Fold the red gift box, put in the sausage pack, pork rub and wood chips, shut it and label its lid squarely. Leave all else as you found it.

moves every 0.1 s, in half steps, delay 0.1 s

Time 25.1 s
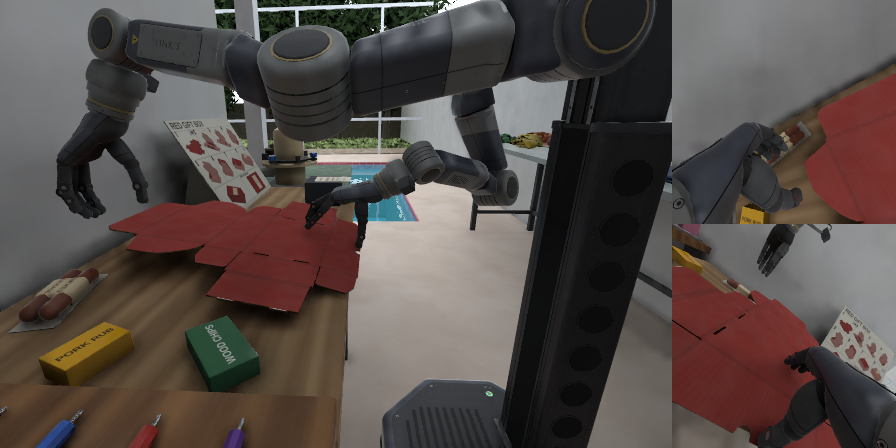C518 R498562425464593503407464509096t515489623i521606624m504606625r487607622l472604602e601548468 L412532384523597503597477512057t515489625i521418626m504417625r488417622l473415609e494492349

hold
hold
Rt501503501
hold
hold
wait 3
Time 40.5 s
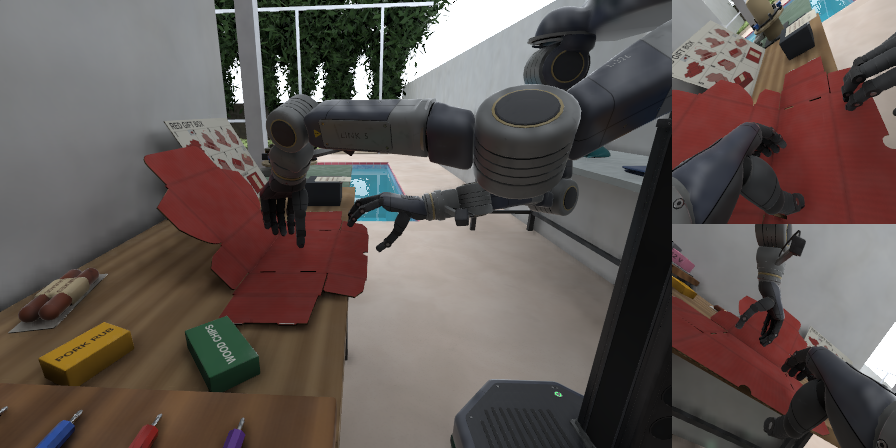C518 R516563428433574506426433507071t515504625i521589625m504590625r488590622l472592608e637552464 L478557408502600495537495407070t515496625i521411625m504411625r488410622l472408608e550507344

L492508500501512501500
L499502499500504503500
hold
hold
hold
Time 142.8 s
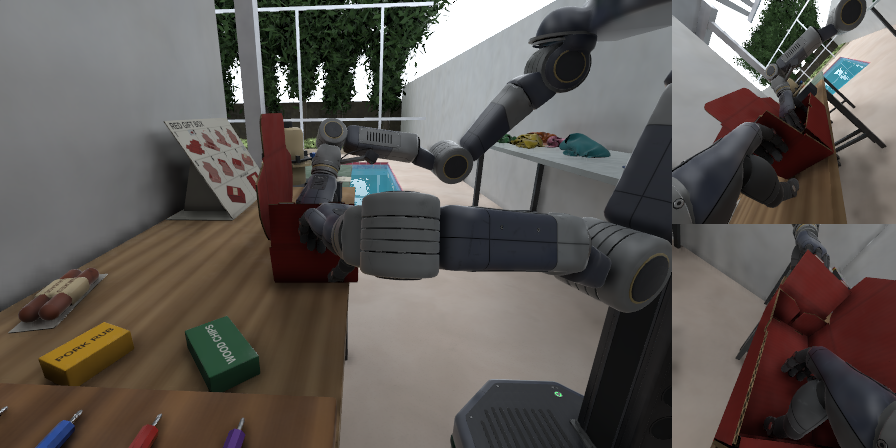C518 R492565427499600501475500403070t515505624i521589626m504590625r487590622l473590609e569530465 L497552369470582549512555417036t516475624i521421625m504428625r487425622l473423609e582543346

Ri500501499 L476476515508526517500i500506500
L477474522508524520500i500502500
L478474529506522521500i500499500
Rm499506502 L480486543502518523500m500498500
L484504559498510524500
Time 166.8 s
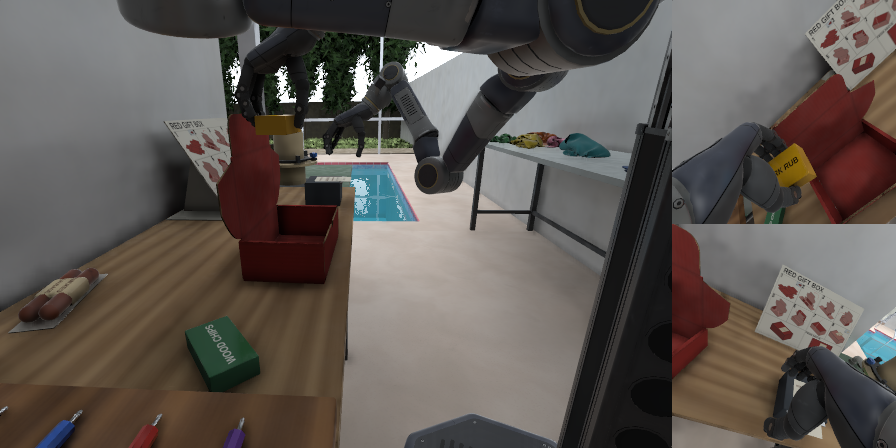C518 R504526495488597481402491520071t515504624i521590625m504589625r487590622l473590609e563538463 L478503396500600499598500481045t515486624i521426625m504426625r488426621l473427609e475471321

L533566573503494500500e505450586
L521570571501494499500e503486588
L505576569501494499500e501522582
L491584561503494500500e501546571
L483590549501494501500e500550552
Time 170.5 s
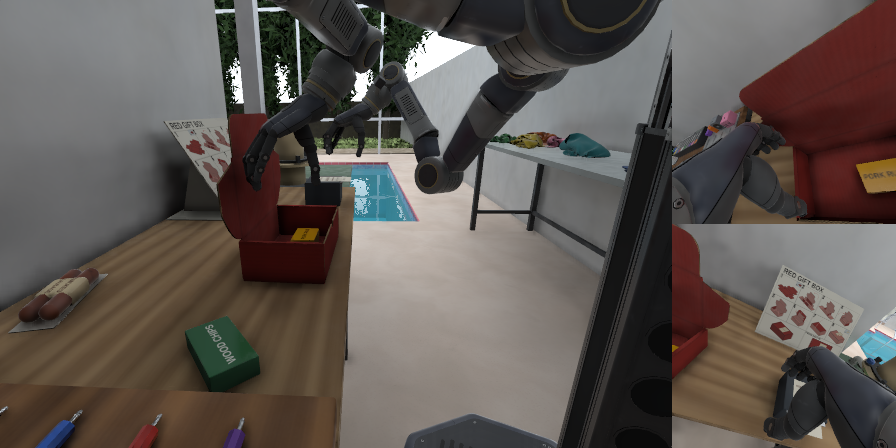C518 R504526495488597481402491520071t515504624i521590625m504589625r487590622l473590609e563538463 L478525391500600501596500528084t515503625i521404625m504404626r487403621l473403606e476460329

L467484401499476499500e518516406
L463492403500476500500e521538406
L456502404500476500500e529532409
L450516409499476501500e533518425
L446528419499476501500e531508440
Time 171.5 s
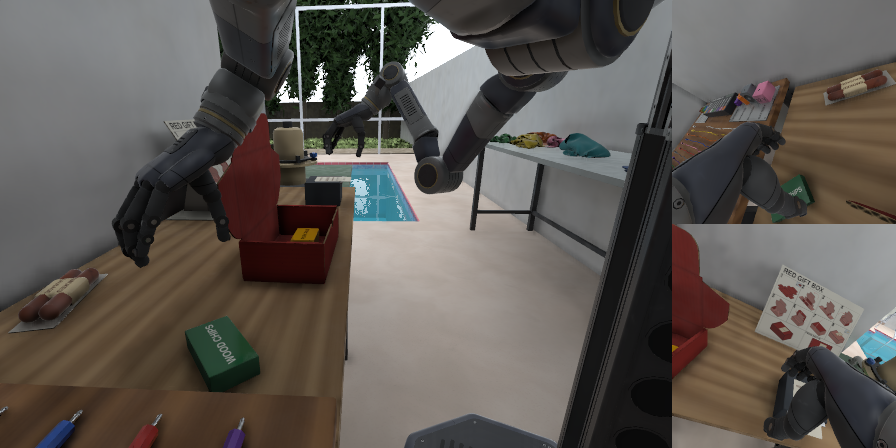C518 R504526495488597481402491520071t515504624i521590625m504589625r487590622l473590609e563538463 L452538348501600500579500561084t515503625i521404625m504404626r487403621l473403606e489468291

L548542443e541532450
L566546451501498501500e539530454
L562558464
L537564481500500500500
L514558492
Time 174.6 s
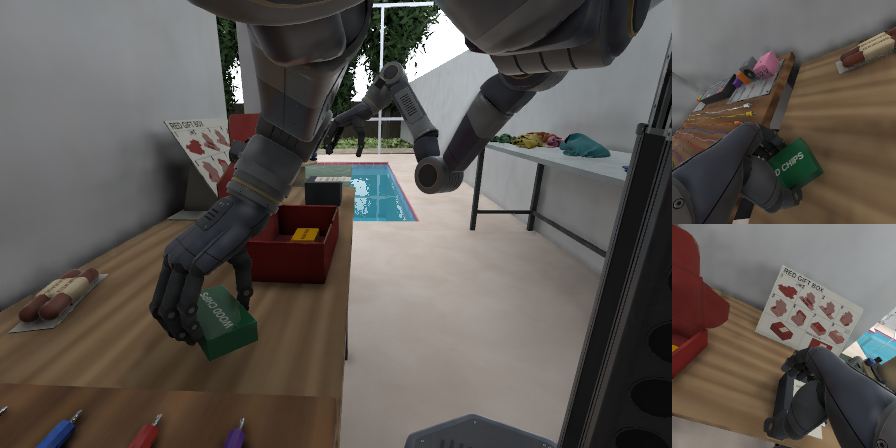C518 R504526495488597481402491520071t515504624i521590625m504589625r487590622l473590609e563538463 L464553336500600500579500561050t516488625i521423625m504423625r487423622l472425609e498478279

L484422532e479464525
L485410536e478454529
L490406539e479454528
L497406541e479462531
L510410540500506500500e481478529
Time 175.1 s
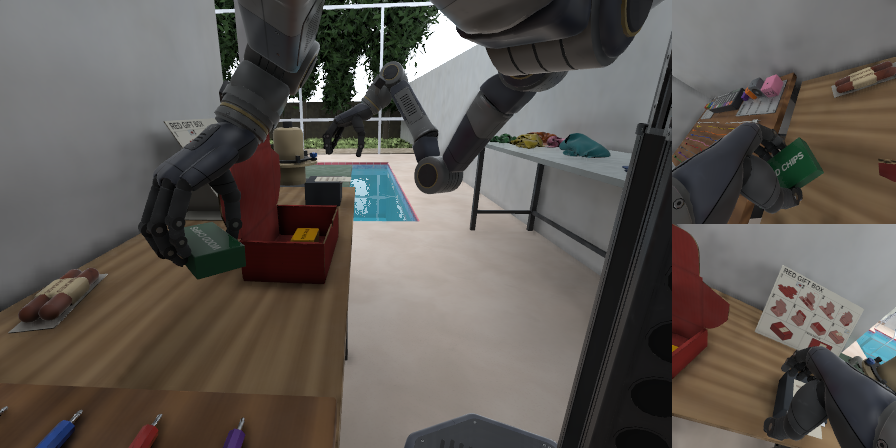C518 R504526495488597481402491520071t515504624i521590625m504589625r487590622l473590609e563538463 L460532345500600500579500561050t516488625i521423625m504423625r487423622l472425609e493468286

L523416544500512500500e477500530
L535436558500518500500t498488499m500503500l501501500e468502544
L542460573500524500500e460500560
L543484586500528500500e458494575
L541504590500528500500e464482581
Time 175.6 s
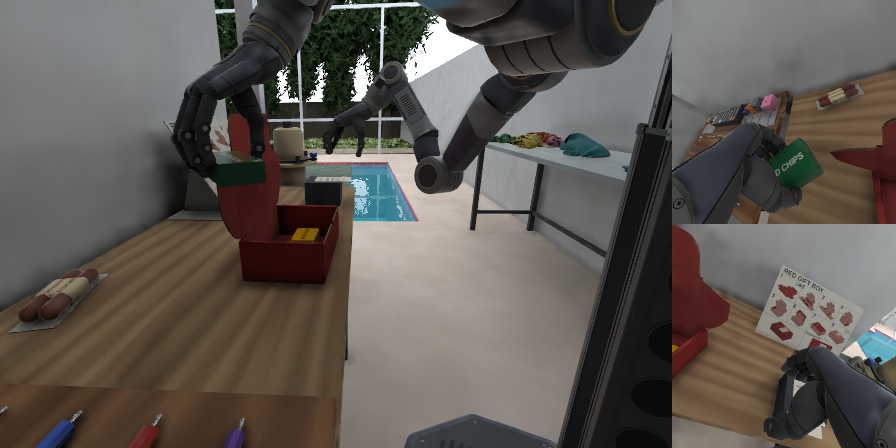C518 R504526495488597481402491520071t515504624i521590625m504589625r487590622l473590609e563538463 L467513361500600500586501550050t515488625i521423625m504423625r487423622l473425609e485466297

L538518590501528499500e474470586
L536526590501528499500e481464584
L534532589503528500500e489458587
L530538587503528500500e491478586
L523550580500528500500e486512579
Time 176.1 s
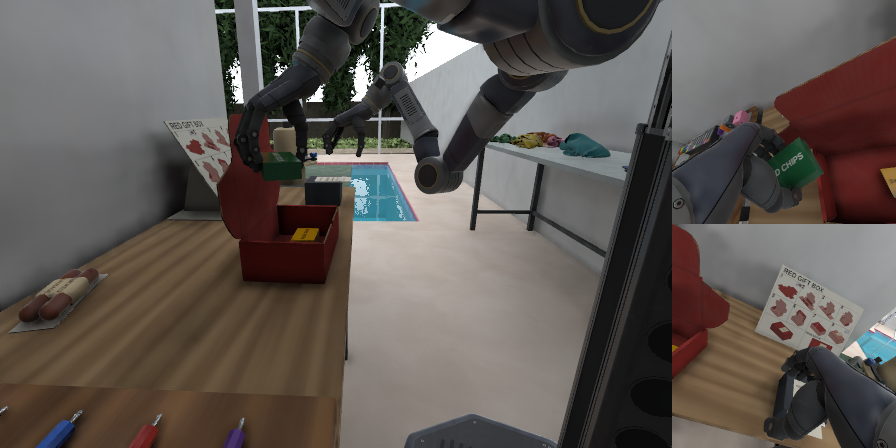C518 R504526495488597481402491520071t515504624i521590625m504589625r487590622l473590609e563538463 L478518386500600499597500526050t515488625i521423625m504423626r487423622l473425609e478457321

L515566568500528500500e485536563
L503582544503526500500e489544535
L494592520503526500500
L496592504500524500500
L497584497500518500500
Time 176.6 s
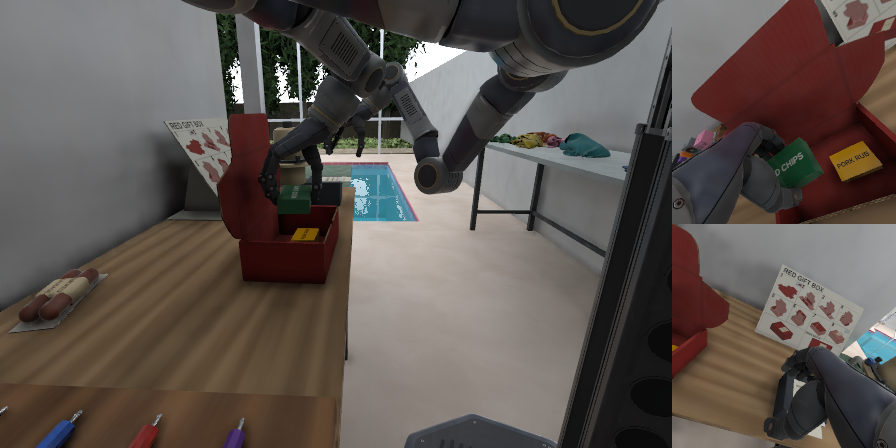C518 R504526495488597481402491520071t515504624i521590625m504589625r487590622l473590609e563538463 L480538403500600500600500500050t515488625i521423625m504423626r487423622l473425609e475466334

L500568497503510500500
L500554497
L500546497500500500500
L500546497
L500546497
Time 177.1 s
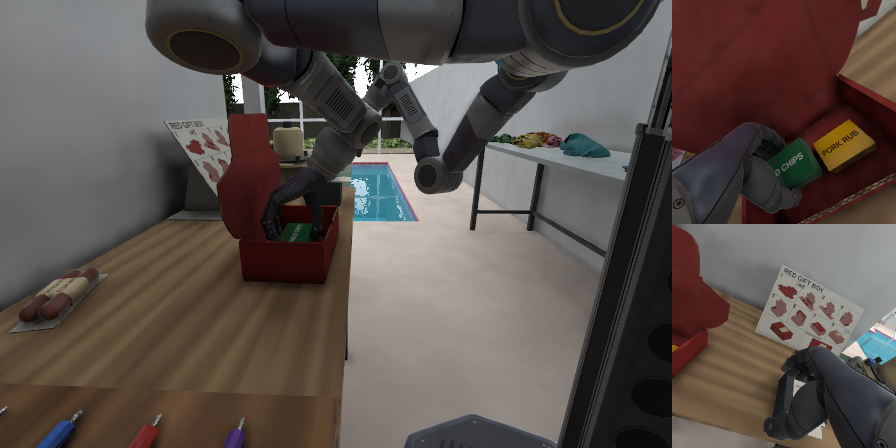C518 R504526495488597481402491520071t515504624i521590625m504589625r487590622l473590609e563538463 L480556403500600500600500491050t515488625i521423625m504423626r487423622l473425609e474477335

L500540497
L500524497e500510506
hold
hold
hold
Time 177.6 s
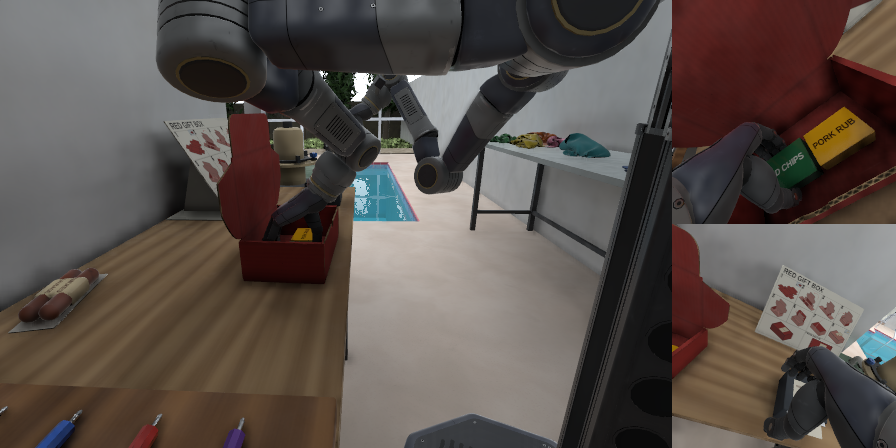C518 R504526495488597481402491520071t515504624i521590625m504589625r487590622l473590609e563538463 L480564403500600500600500491050t515488625i521423625m504423626r487423622l473425609e474482336

Lt500494500i500503500m500502500l499500500
L500498497t500501500i500501500m500501500r500501500l501500500
Lt500501500i500498500m500498500r500498500l500498500
L501498499t500502500i500497500m500497500r500497500l500497500
Lt500503500i500496500m500495500r500495500l500496500
L501494499t500507500i500491500m500491500r500490500l500489500
L502468496t500511500i500486500m500486500r500485500l500486499
Re500498500 L502438496t500508500e499462490
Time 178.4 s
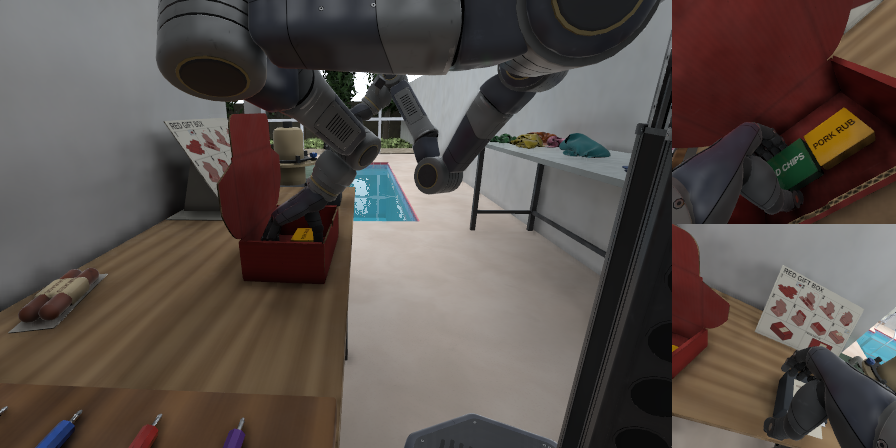C518 R504526495488597481402491520071t515504624i521590625m504589625r487590622l473590609e563538463 L480564403500600500600500491061t515494625i521418625m504417626r487417622l473418609e474482336

L501412499t500504500e502448490
L503398500l499496498e505440490
L510394502t500499500e506442492
L517392503e507446496
L520394503l500501501e510446499
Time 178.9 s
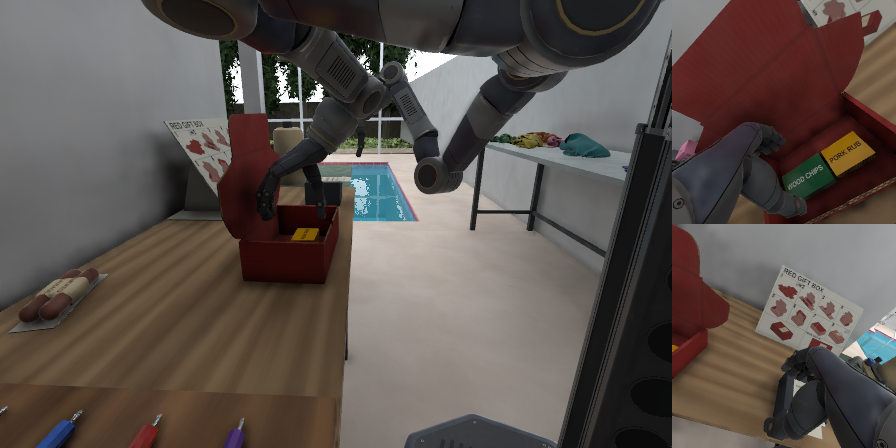C518 R504526495488597481402491520071t515504624i521590625m504589625r487590622l473590609e563538463 L481540403500600500600500491080t515501625i521406625m504406626r487405622l472406607e475468333

L518396499e513446496
L507396487500500500500l500501501e515450481
L492398474l500499499e511470462
L476406460500494503500e503502456
L465414451500490506500e498520455
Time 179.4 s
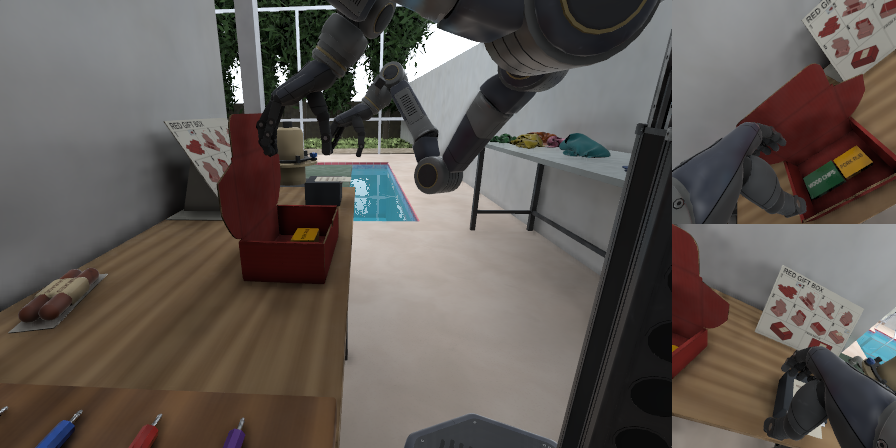C518 R504526495488597481402491520071t515504624i521590625m504589625r487590622l473590609e563538463 L483511401500600500600500491079t515501625i521406625m504406626r487405622l473406608e478455327

L446430446501488507500e501526455
L431448444500488508500e504526452
L417474450500486508500e504530455
L405498458500486508500
L401520465500488508500e510514461
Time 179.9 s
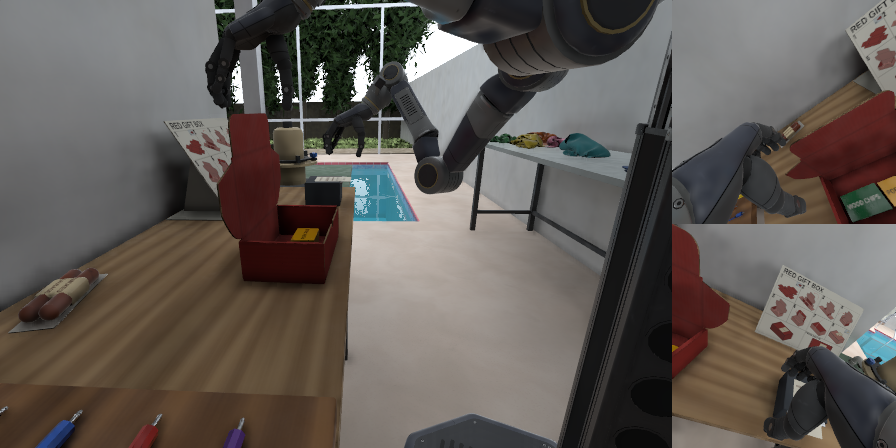C518 R504526495488597481402491520071t515504624i521590625m504589625r487590622l473590609e563538463 L467494388493600500600507502079t515501625i521406625m504406626r487405622l473408608e479462314

L403534470500488508500e511502468
L405542475500486508500e506502483
L406548479500486508500e500510494
L407552480500488508500e496522501
L409554482500490508500e491540505
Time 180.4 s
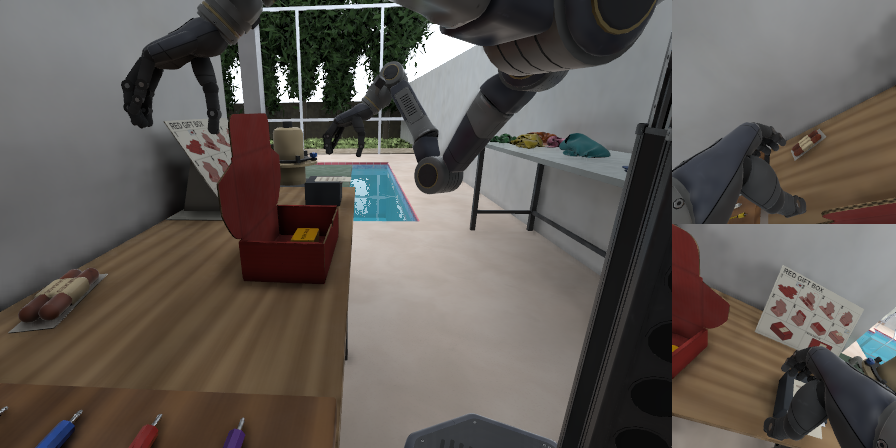C518 R504526495488597481402491520071t515504624i521590625m504589625r487590622l473590609e563538463 L440503381487599498598513514079t515501625i521406625m504406626r487405622l473408608e480465307

L410556483500494506500
L411560485501496504500
L413562483
L414562485
L416566483e492530521
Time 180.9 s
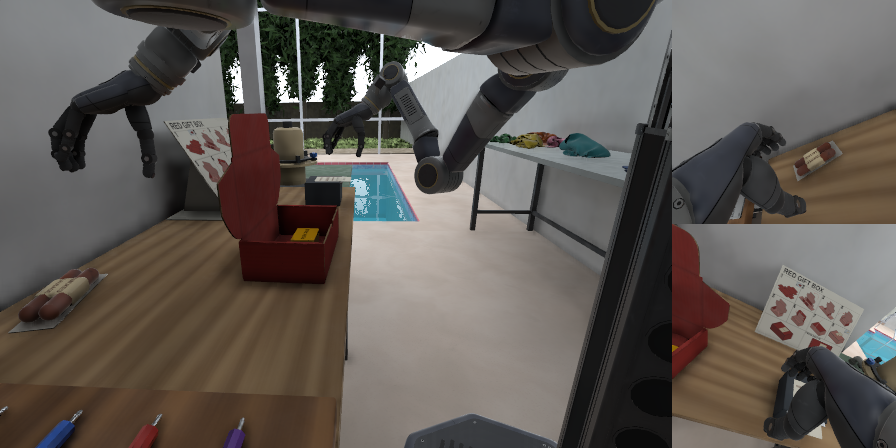C518 R504526495488597481402491520071t515504624i521590625m504589625r487590622l473590609e563538463 L415518377484599497597517520079t515501625i521406625m504406626r487405622l473408608e478475309

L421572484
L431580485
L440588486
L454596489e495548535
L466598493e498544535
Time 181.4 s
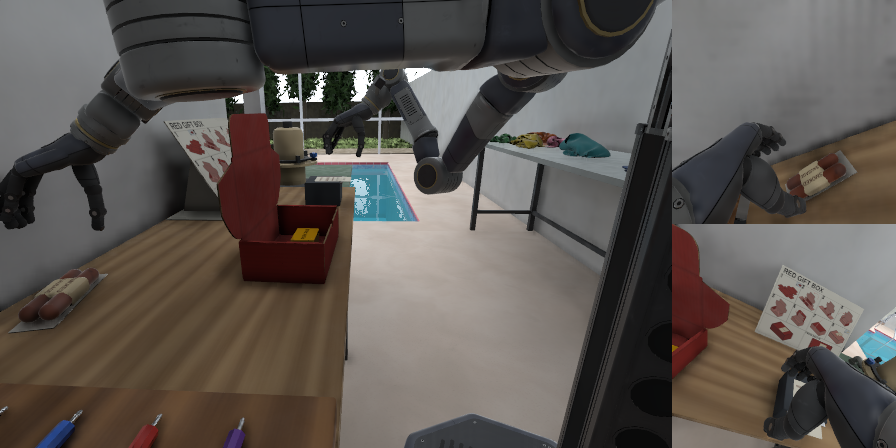C518 R504526495488597481402491520071t515504624i521590625m504589625r487590622l473590609e563538463 L394539372484599497597517520079t515501625i521406625m504406626r487405622l473408608e477486316

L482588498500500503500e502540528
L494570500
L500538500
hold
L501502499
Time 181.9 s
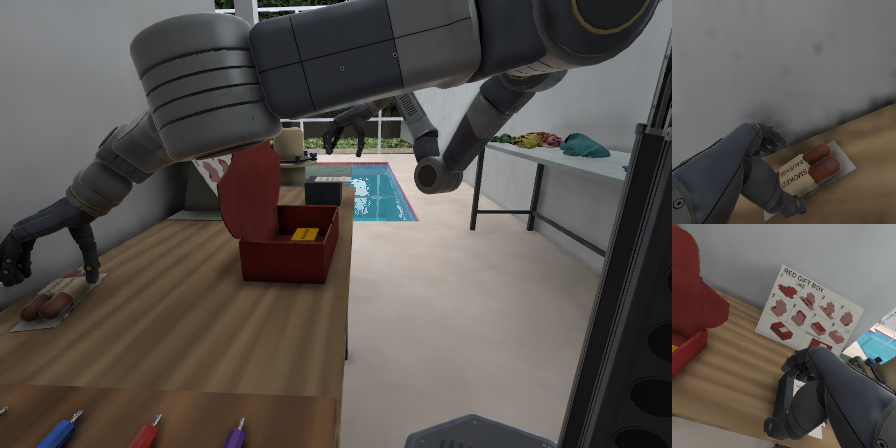C518 R504526495488597481402491520071t515504624i521590625m504589625r487590622l473590609e563538463 L389559371483598496596517520079t515501625i521406625m504406626r487405622l473408608e477496322

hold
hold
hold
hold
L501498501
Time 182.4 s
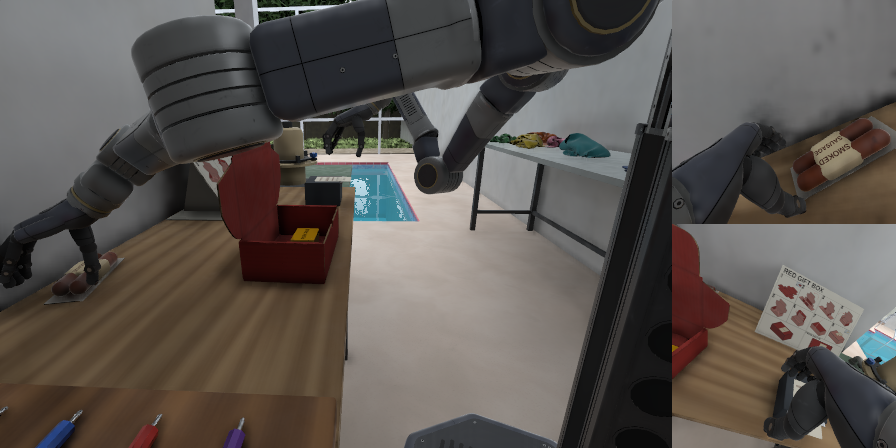C518 R504526495488597481402491520071t515504624i521590625m504589625r487590622l473590609e563538463 L389559371483598496596518520079t515501625i521406625m504406626r487405622l473408608e477496322

L498492521
L493490542
L490496562
L488502572
L491506569
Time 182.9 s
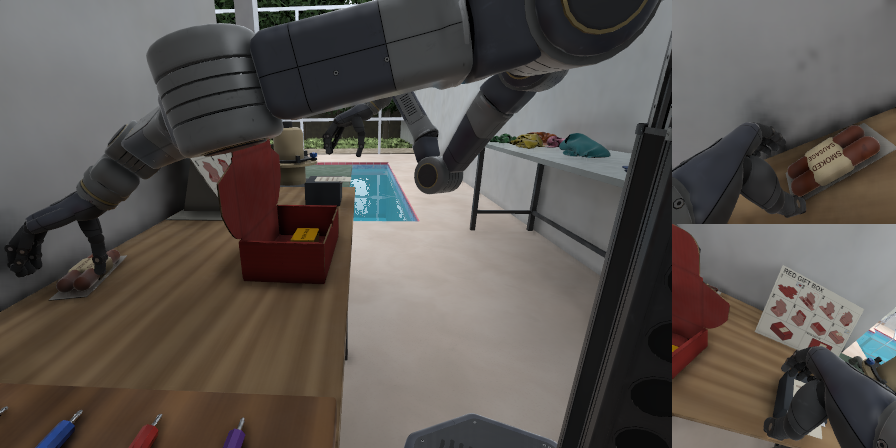C518 R504526495488597481402491520071t515504624i521590625m504589625r487590622l473590609e563538463 L388558380483598496596518520079t515501625i521406625m504406626r487405622l473408608e476496331

L491504555
L495502530500502500500
hold
hold
hold
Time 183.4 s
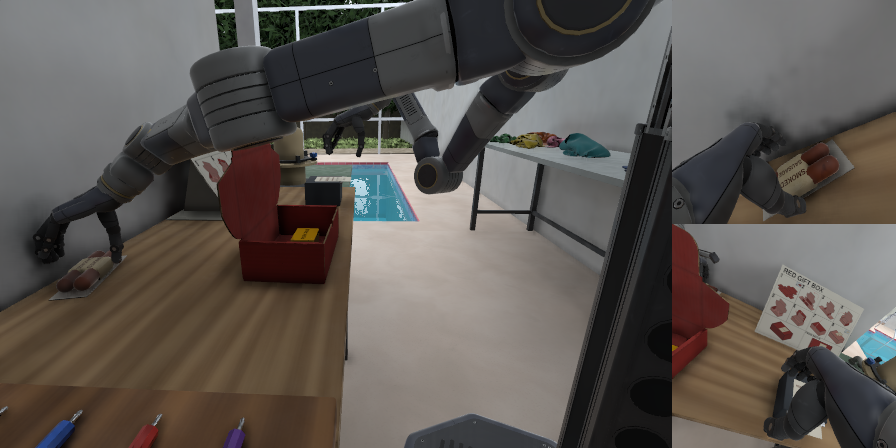C518 R504526495488597481402491520071t515504624i521590625m504589625r487590622l473590609e563538463 L386559392483598496597517519079t515501625i521406625m504406626r487405622l473408608e477496346

L501512499t500497500i500504500m500503500r500503500l499505501
L500526500t500490500i500512500m500511500r500511500l499513501
L500530500500498500500t500490500i500512500m500511500
L501524499t500490500i500512500m500512500r500511500l500507499
L501514499t500491500i500512500m500513500r500512500
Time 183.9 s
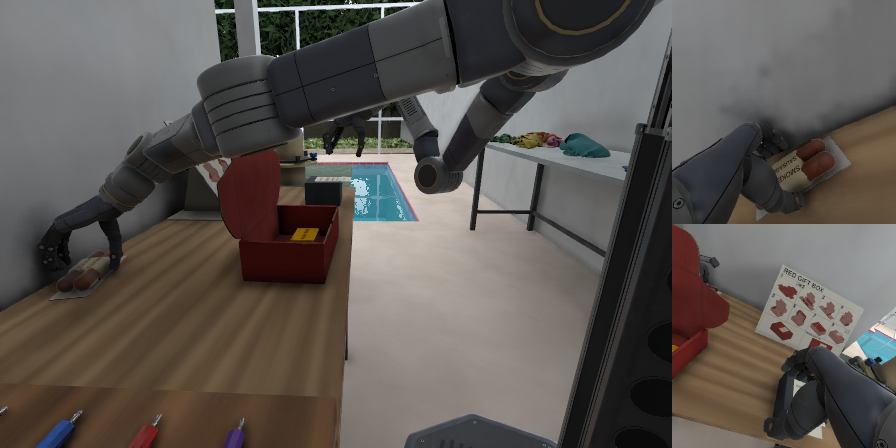C518 R504526495488597481402491520071t515504624i521590625m504589625r487590622l473590609e563538463 L386564393483598496597517520062t515493625i521417625m504415626r487414622l473420610e478498349

L502508496t500491500i500505500m500506500r500511500l500504500
Lt500490500i500505500m500506500r500506499
Lt500498500i500502500m500501499r500501499l500506500
Lt500494499i499504499m500502499r501501499
Lt500489499i499506499m500502499
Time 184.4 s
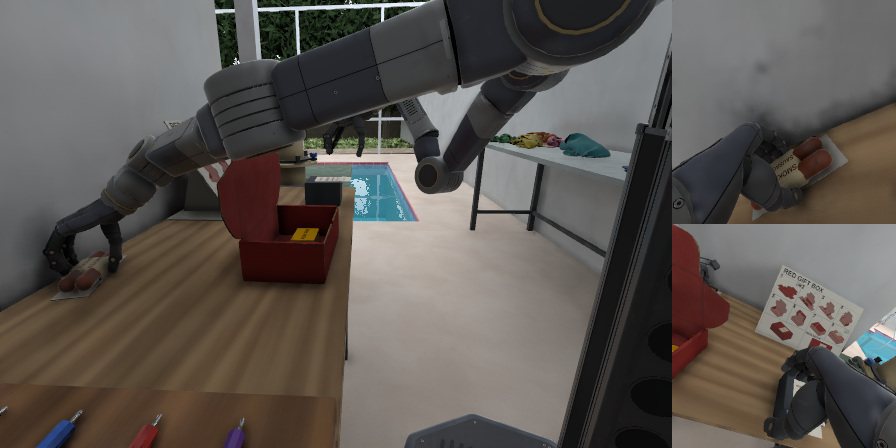C518 R504526495487597481402491520071t515504624i521590625m504589625r487590622l473590609e563538463 L386565393483599496597517520048t515489625i521426626m504426626r487425622l473426609e479499350

Lt500489499i500505499
L502502496t500487499i500507499m500505499l500503500
L502484496
L500460497t500487499i500508499m500505499e491476484
L500446497501500501500e488468481
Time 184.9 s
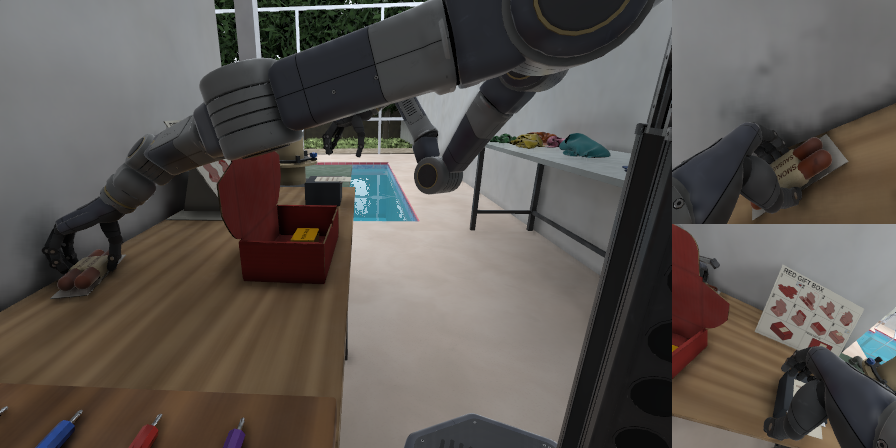C518 R504526495488597481402492520071t515504624i521590625m504589625r487590622l473590609e563538463 L386563393484599496597517520046t515487624i521427625m504427625r488425621l473431609e478499349

L503448497
L503468497
hold
hold
L521472496500502500500
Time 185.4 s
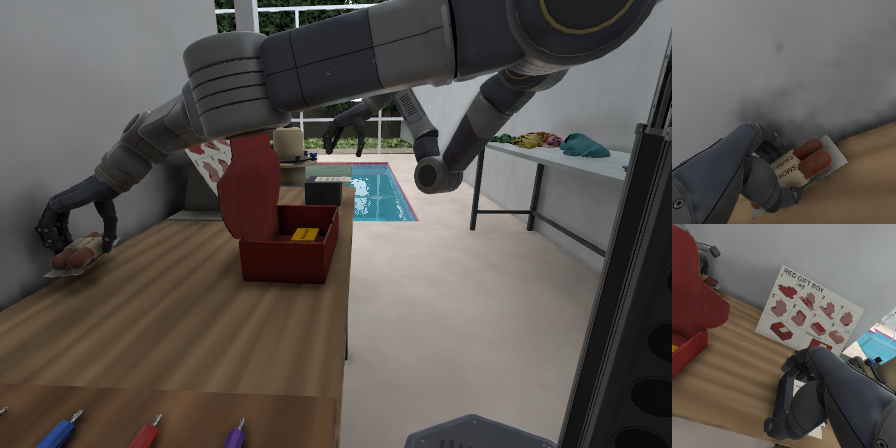C518 R504526495488597481402491520071t515504624i521590625m504589625r487590622l473590609e563538463 L386554393483598497596517520045t515487625i521428625m504427625r488426621l473431609e476493345

L544444494500504500500
L558424489500504500500
L567420489500504500500e495458436
L570416492500506500500e497456445
L571416493e501454452
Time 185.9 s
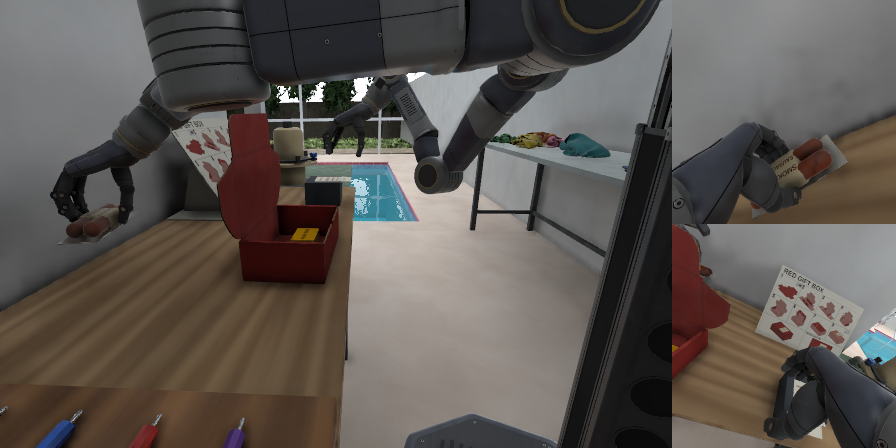C518 R504526495488597481402491520071t515504624i521590625m504589625r487590622l473590609e563538463 L399538391482598497597518516045t515487625i521428625m504427625r488426621l473431609e474487330

L569416495500504497500
L571418493500506497500
L572416495500506500500
L574418496500506500500e506454480
L575420501500506497500e506452489
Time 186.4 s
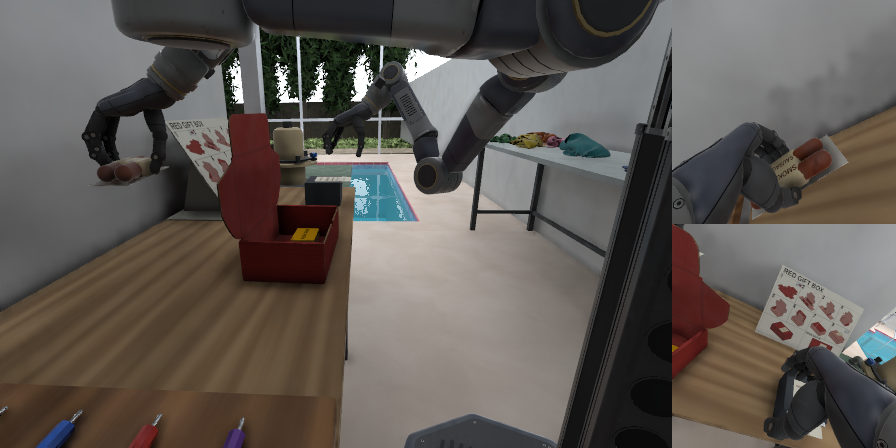C518 R504526495488597481402491520071t515504624i521590625m504589625r487590622l473590609e563538463 L418516391482598498598518511045t515487625i521428625m504427625r488426621l473431609e476476319

L576420502500506497500e507454490
L578424506
L582430511500504500500
L587438517500506500500
L593448520499506499500e502464523
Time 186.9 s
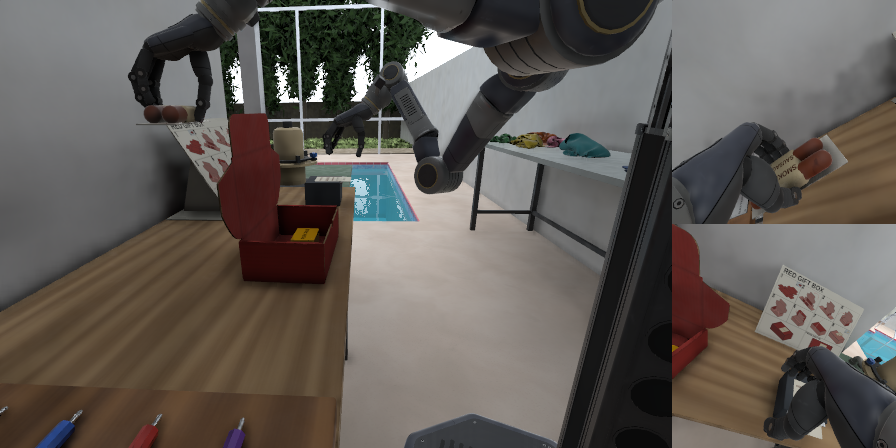C518 R504526495488597481402491520071t515504624i521590625m504589625r487590622l473590609e563538463 L439496393482598499598518507045t515487625i521428625m504427625r488426621l473431609e477464317

L600462521500506497500e502468531
L604478523501506499500e500476538
L604496520500506500500e497486544
L603514518499506499500e499482545
L591538521e500480547
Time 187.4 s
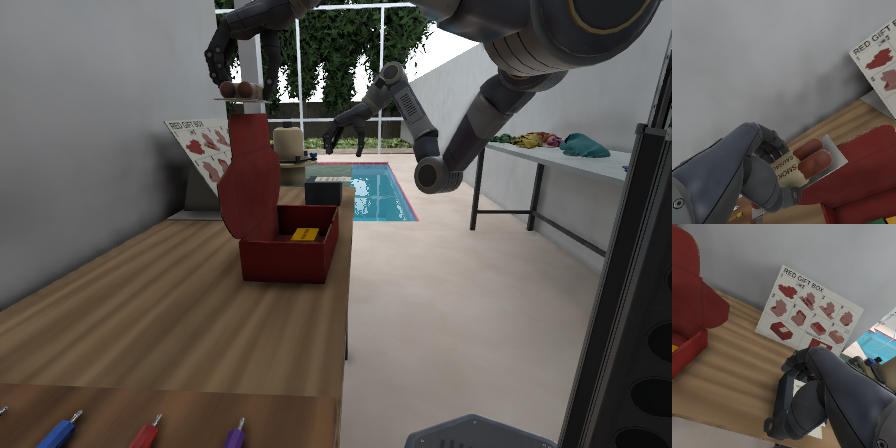C518 R504526495488597481402491520071t515504624i521590625m504589625r487590622l473590609e563538463 L466490399482598500598518501045t515487625i521428625m504427625r488426621l473431609e477457325

L576560525501504499500e504480551
L553580530501506499500e501490548
L529592531499506499500e494516549
L510598531499506499500e490540548
L501600530501506499500e490550539
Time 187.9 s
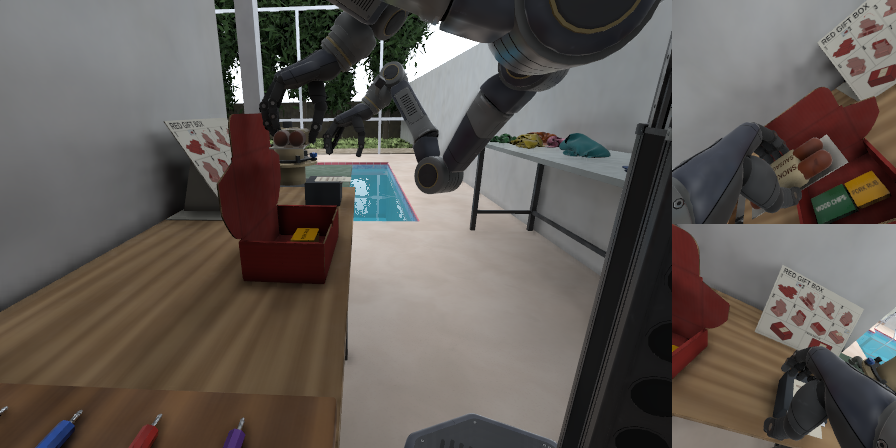C518 R504526495488597481402491520071t515504624i521590625m504589625r487590622l473590609e563538463 L481510407483598500598517497045t515487625i521428625m504427625r488426621l473431609e477455338

L496600525501506499500e492552532
L497600520500506500500e495554532
L498596513501504501500e496552528
L500588506501504501500e499550523
L501570501e498538513
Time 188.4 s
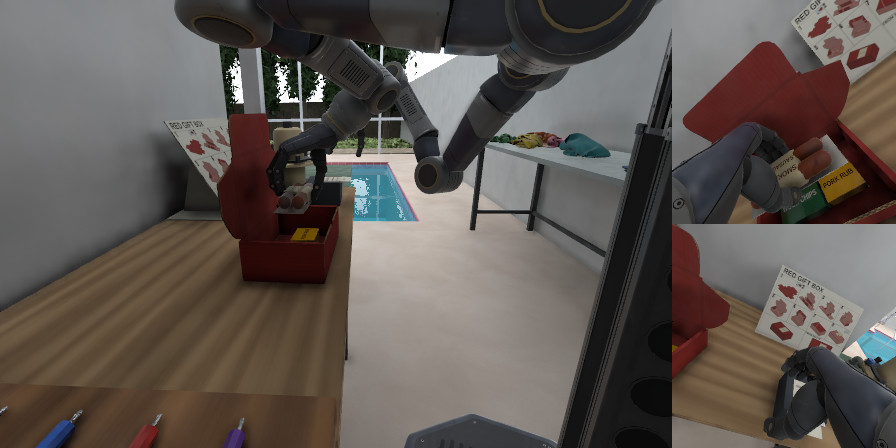C518 R504526495488597481402491520071t515504624i521590625m504589625r487590622l473590609e563537463 L480538414483598501598518492045t515487625i521428625m504427625r488426621l473431609e475469347

L501554499e501530513
L501546499e500528508
Re499498501 L500546497e501530507
L500546497e501536504
L500542497e501536501
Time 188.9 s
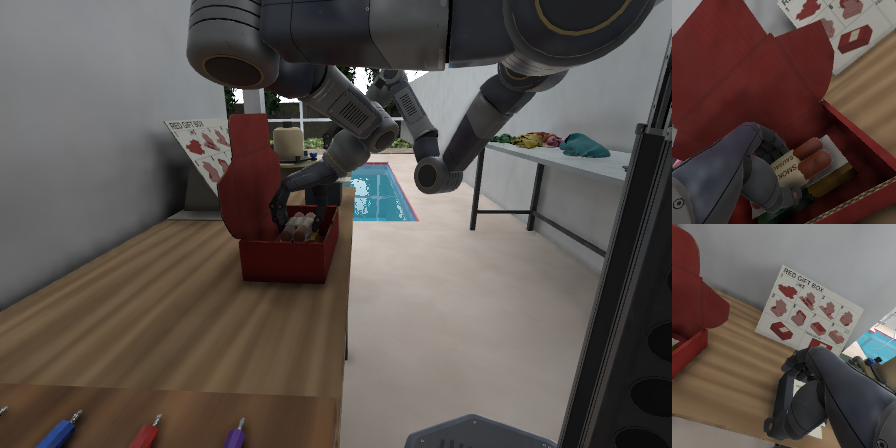C518 R504526495488597481402491520071t515504624i521590625m504589625r487590622l473590609e563538463 L480553414482598501598518491045t515487625i521428625m504427625r488426621l473431609e475479350

L502526496
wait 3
L502502496t500494500i500504500m500502500
L502500496t501500500i500500501m500501500r500500501
Lt500502500i500499500m500499500r500498500l500498500
L501500499t500503500i500497500m500497500r500497500l500497500
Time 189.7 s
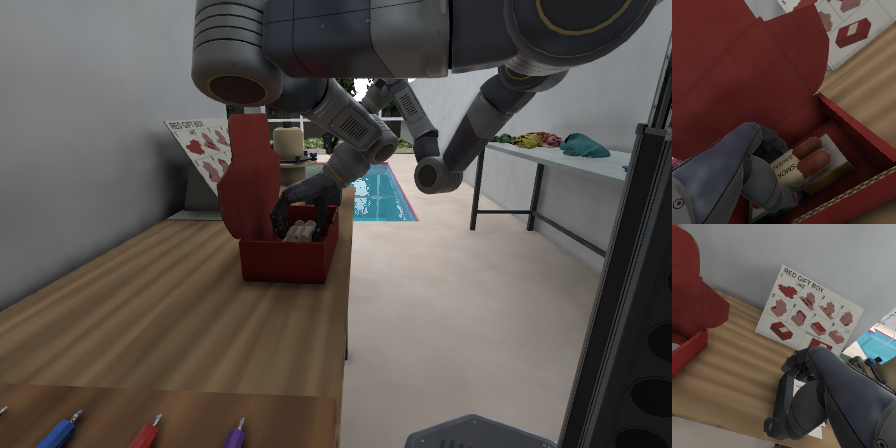C518 R504526495488597481402491520071t515504624i521590625m504589625r487590622l473590609e563538463 L480557414482598502598518491047t515488625i521426626m504426626r488425622l473431609e476484350

Lt500503500i500496499m500496500r500496499l500495500
L500494497t500507500i500489500m500490500r500492500l500488500
L502468496t500511500i500485500m500485500r500487500l500481499
L503442494t500507500l500485499e496468490
Re500498500 L510426488t500502500e496456487
